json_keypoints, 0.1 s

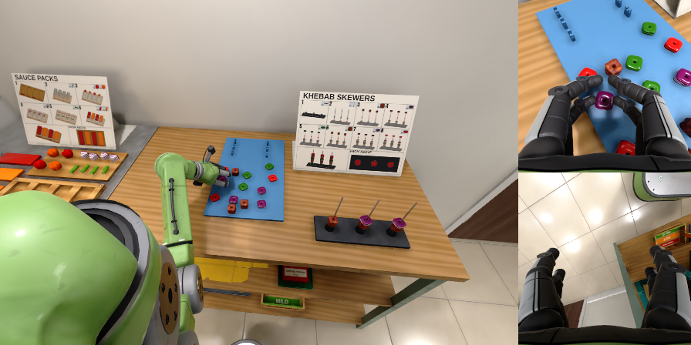R 369 -438 759, 0 0 -100, 0 100 0, 126, tips 18 -74 147, 18 74 147, -18 74 147, -18 -74 147. L 543 430 899, 70 -10 -71, -14 -99 0, 6, tips 18 11 145, 18 -10 144, -18 -20 146, -18 21 146. Base. Head 29 46. Camera 103 39 1502, 61 33 -72, 48 -88 0
{"right": {"points": [369.3, -437.9, 879.4, 369.1, -510.8, 759.4, 369.1, -364.7, 759.5], "thumb": [18.4, -73.8, 146.7], "index": [18.4, 73.7, 146.7], "middle": [-18.4, 73.7, 146.7], "ring": [-18.4, -73.7, 146.7]}, "left": {"points": [458.9, 441.9, 983.4, 541.1, 417.1, 898.6, 544.7, 442.5, 898.5], "thumb": [18.4, 11.4, 144.7], "index": [18.4, -10.3, 143.8], "middle": [-18.4, -20.2, 146.1], "ring": [-18.4, 21.0, 146.3]}, "base": [0.0, 0.0, 0.000], "head": [0.498, 0.801]}

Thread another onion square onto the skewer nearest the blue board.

{"right": {"points": [369.2, -437.8, 879.5, 369.0, -510.7, 759.5, 369.0, -364.6, 759.6], "index": [18.4, 73.6, 146.7], "middle": [-18.4, 73.6, 146.7]}, "left": {"points": [463.3, 436.4, 1002.3, 545.4, 411.6, 917.5, 549.0, 436.1, 917.4], "thumb": [18.4, 11.7, 144.7], "index": [18.4, -9.9, 143.5], "middle": [-18.4, -10.8, 143.5], "ring": [-18.4, 11.5, 143.5]}, "head": [0.496, 0.800]}
